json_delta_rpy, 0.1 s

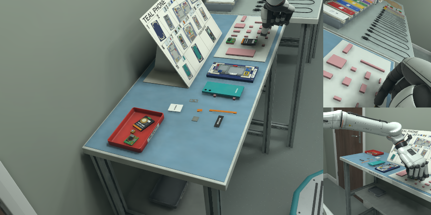R 523 -308 25, 17 -2 -99, -11 -99 0, 0, tips 24 52 155, 26 80 157, 9 62 91, -14 59 81, -31 58 73. Base. Camera 300 976 710, 41 -66 -63, -90 -41 -15

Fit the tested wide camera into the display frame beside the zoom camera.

{"arm": {"position": {"x": 6.1, "y": 14.5, "z": 6.7}}}
